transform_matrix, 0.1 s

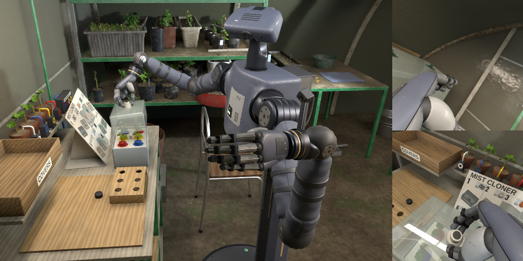R 480 -426 285, -9 41 -91, 100 4 -8, 24, tips 15 26 124, 24 65 126, 6 66 125, -10 42 56, -22 41 51. L 360 487 530, 86 -49 -13, -50 -79 -36, 96, tips 15 12 123, 21 -106 124, 4 -106 125, -13 -107 122, -28 -104 102. Base. Camera 564 1028 828, -25 -87 -43, -96 27 0
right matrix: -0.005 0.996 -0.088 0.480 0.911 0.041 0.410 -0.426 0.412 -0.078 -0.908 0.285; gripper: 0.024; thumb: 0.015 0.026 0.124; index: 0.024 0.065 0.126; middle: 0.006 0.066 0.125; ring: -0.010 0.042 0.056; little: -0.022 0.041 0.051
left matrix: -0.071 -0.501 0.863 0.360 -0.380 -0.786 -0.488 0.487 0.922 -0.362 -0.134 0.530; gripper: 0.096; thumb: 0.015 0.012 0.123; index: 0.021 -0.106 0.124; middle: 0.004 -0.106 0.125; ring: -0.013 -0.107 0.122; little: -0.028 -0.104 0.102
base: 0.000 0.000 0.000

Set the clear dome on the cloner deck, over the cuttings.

right matrix: -0.013 0.996 -0.092 0.479 0.915 0.049 0.400 -0.425 0.403 -0.079 -0.912 0.259; gripper: 0.010; thumb: 0.017 0.046 0.119; index: 0.022 0.054 0.122; middle: 0.006 0.056 0.122; ring: -0.010 0.043 0.056; little: -0.022 0.042 0.051
left matrix: -0.071 -0.501 0.863 0.360 -0.380 -0.786 -0.488 0.487 0.922 -0.362 -0.134 0.529
